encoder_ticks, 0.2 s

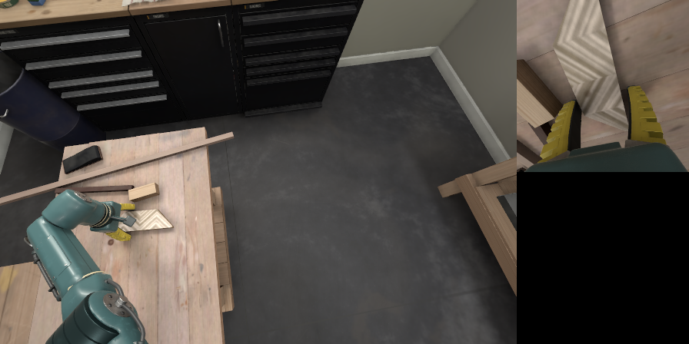R joints -67 36 25 15 0 -76 140, 260 453 6, 0 0 -100, -96 -29 0, 74. Torso joints 497. Base. Camera 255 12 728, 35 8 -93, 22 -98 0
1288,2458,2336,2214,2048,1183,3640,74,497,0,0,2048

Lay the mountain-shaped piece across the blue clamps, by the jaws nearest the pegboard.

1288,2463,2332,2213,2049,1186,3640,74,497,0,0,2048
